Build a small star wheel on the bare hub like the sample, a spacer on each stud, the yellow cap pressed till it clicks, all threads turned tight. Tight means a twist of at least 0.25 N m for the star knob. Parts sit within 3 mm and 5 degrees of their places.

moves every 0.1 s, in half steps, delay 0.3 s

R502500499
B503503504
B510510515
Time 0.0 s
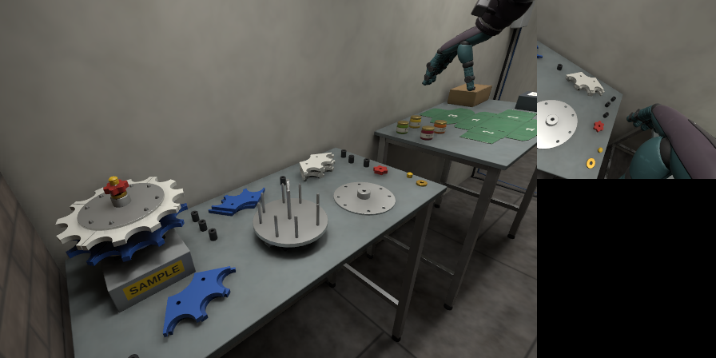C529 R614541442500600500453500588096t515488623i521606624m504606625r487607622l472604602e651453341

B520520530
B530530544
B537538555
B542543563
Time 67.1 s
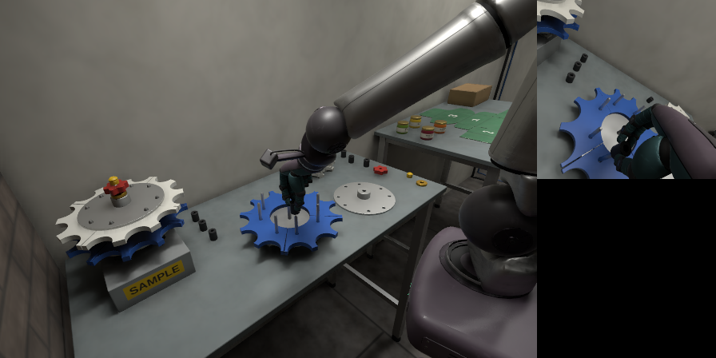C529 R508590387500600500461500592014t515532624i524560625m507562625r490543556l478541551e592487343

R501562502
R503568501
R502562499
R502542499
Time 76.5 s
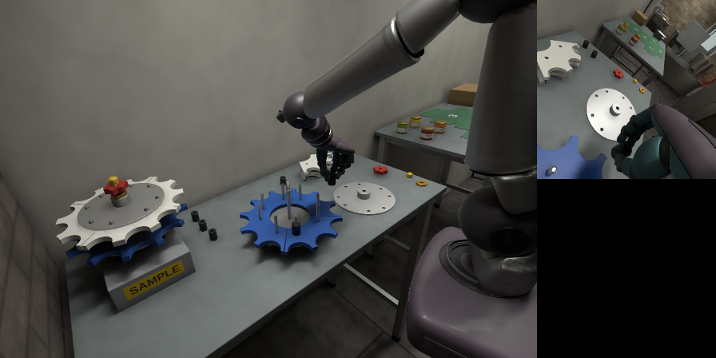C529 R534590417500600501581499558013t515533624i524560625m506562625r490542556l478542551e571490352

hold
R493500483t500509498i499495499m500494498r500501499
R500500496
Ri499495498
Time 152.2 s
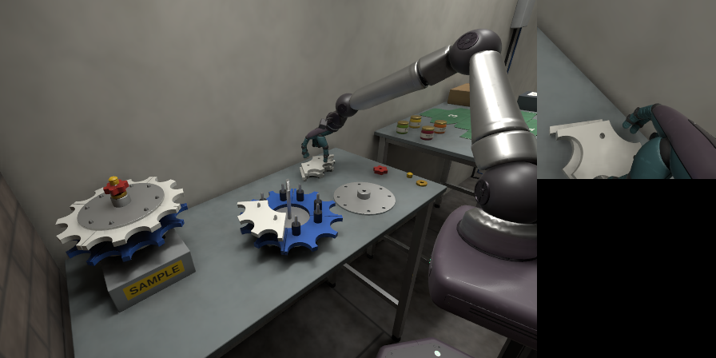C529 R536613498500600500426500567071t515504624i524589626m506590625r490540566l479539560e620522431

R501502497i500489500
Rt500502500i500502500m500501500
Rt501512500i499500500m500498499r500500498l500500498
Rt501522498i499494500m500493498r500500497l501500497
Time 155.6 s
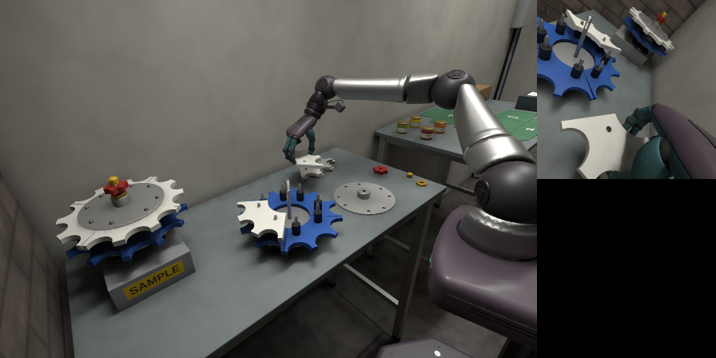C529 R520598470500600500413500450057t515511624i524583625m506583625r490543556l478542551e619546444

R475484454500450500500
R475484454500450500500
R477484453500450500500
R475486454500450500500
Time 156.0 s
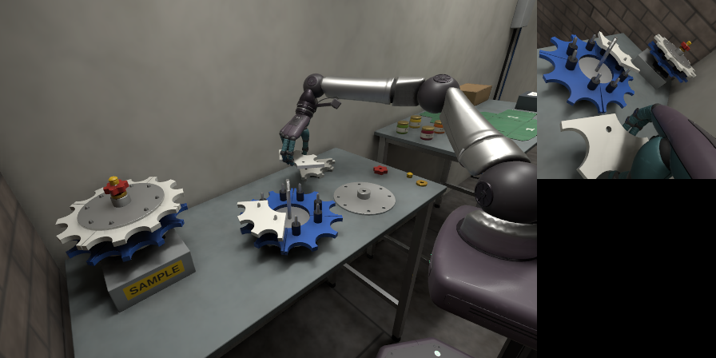C529 R516596463499600500431500428057t515511624i524583625m506583625r490543556l478542551e611548445

R475486454500450500500
R475486454499448498500
R475486454500448500500
R474488453500448500500
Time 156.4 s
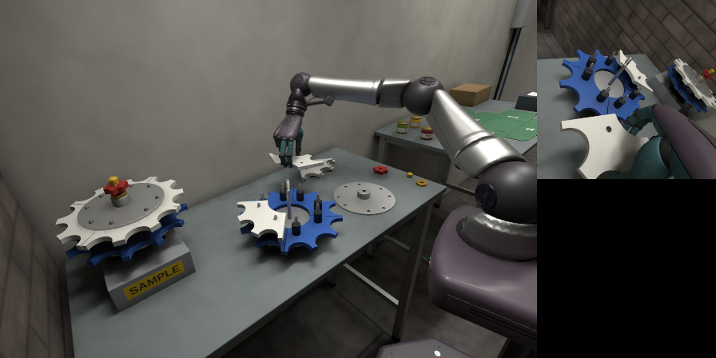C529 R512593456499600500453500411057t515511624i524583625m506583625r490543556l478542551e601549445

R476488452500450500500e431508486
R475488450500450500500e430508484
R474490453500450500500
R473492451502450499500
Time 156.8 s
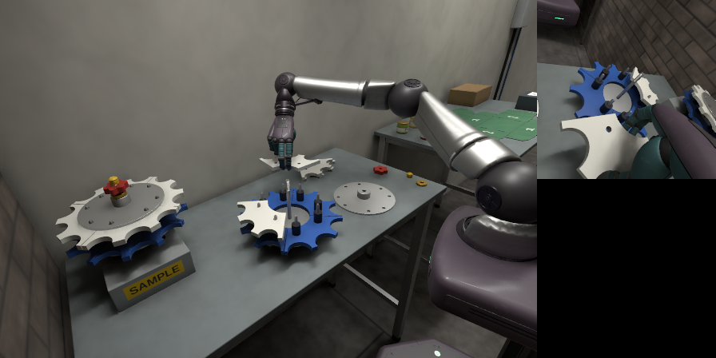C529 R508592449499600500481500402057t515511624i524583625m506583625r490543556l478542551e590549443

R473492451502450499500e429482466
R472494449502450499500e430470459
R473496446500448500500e430450447
R472500445499448498500e427438433
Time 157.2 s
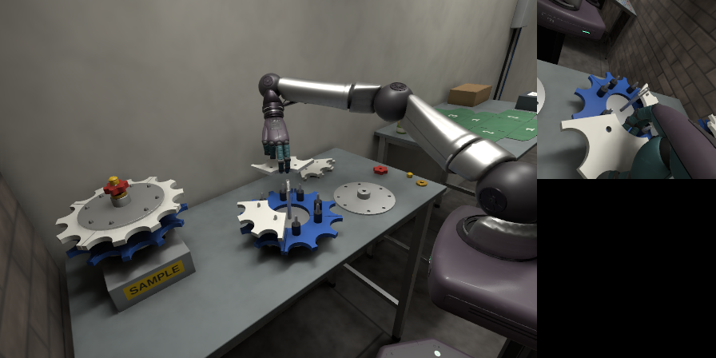C529 R503590442499600499508500400057t515511624i524583625m506583625r490543556l478542551e580550441

R468504442500450500500e423426417
R469506444500454500500e427436417
R472510449501462502500e437458432
R479512461500472500500e457486455
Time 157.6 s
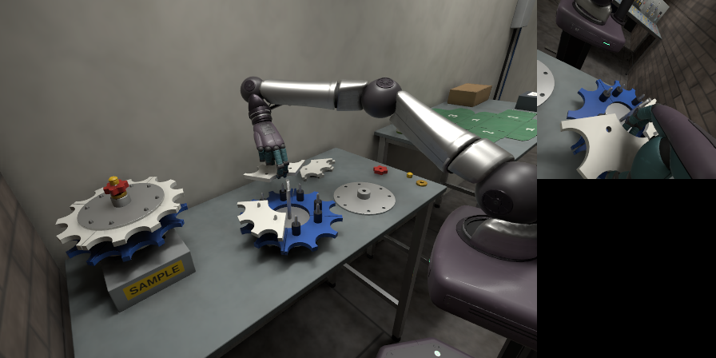C529 R499590434500600500536500407057t515511624i524583625m506583625r490543556l478542551e569543433

Re475498475
hold
Rt503527495
hold
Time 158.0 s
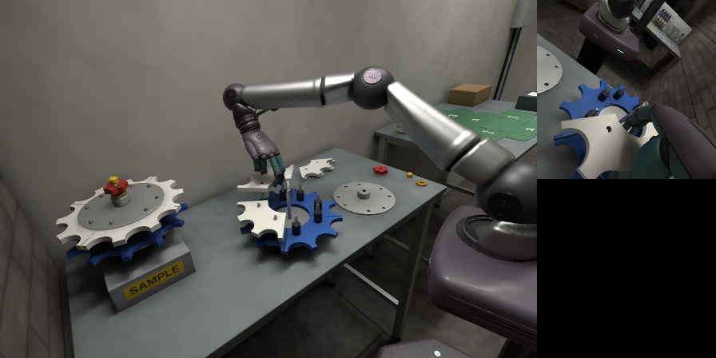C529 R494592425500600500556500417057t515511624i524583625m506583625r490543556l478542551e559535422

R504498498
R504500498
R504506500499500503500
R504512500497500504500
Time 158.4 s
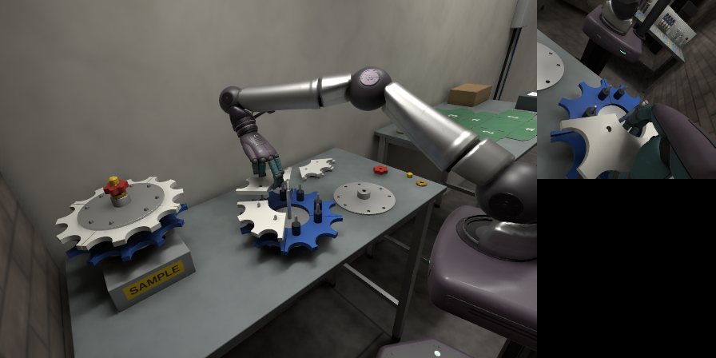C529 R493593424500600500559500419057t515511624i524583625m506583625r490543556l478542551e557535420

R505522502
R503528501499500503500
R503536501
R503538501
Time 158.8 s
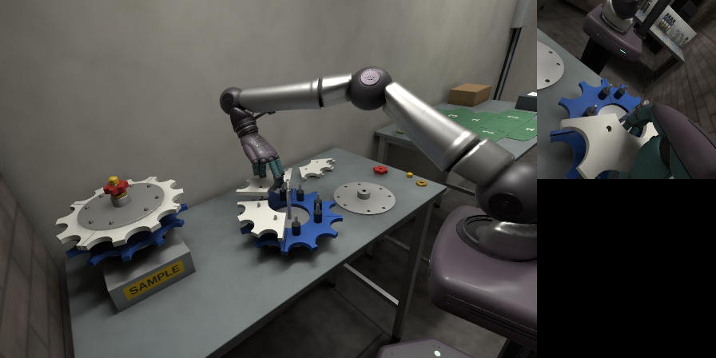C529 R493593424500600499559500419057t516511624i524583625m506583625r490543556l478542551e558535421

R503530501t500527495
hold
hold
R502500499
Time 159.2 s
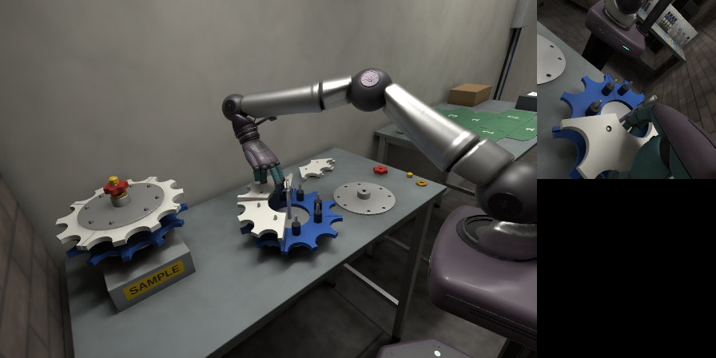C529 R493599424499600499559500419057t516511624i524583625m506583625r490543556l478542551e558536422

hold
hold
hold
R502498499t501520497i500490499m499490498
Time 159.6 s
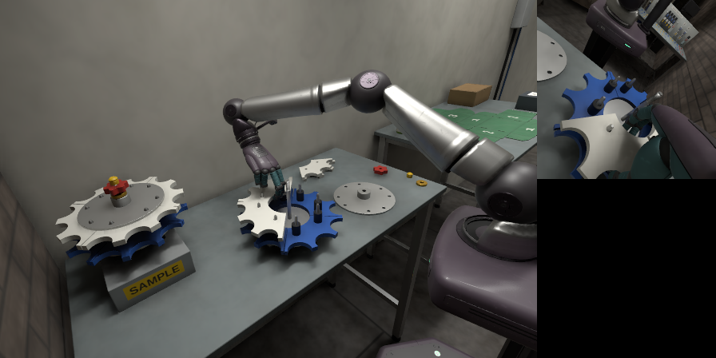C529 R493601424499600499559500419057t515511624i524583625m506583625r490543556l478542551e558537423

R502496499t500507500i500497500m500496500
Rt500499500i500501500m500501500
Rt500497500i500503500m500503500
Rt500496500i500505500m500505500
R503494501t500493500i500507500m500507500r500498504l500499504
R503474501t500495500i500504500m500504500l500499503
R505454502500504500500t500498500i500501500m500501500r500498507l501498506
R509448509500518500500r500500504l501499503
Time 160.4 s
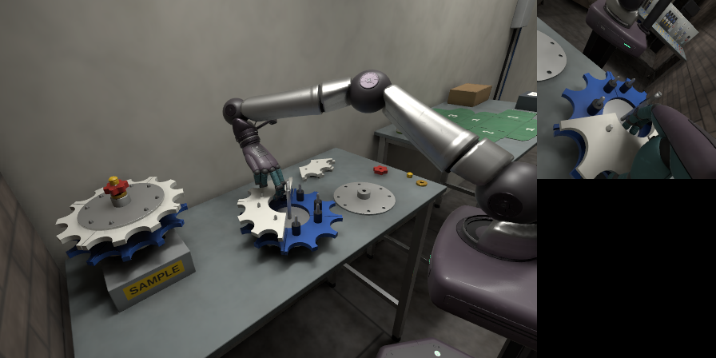C529 R493601424499600499559500419065t515507624i524587625m507587625r490543556l478542551e558537422

R514454517500532500500r500500504l500500503
R518468529500542500500l500500502
R520480532500548500500r500500502
R524490535500550500500r500500502
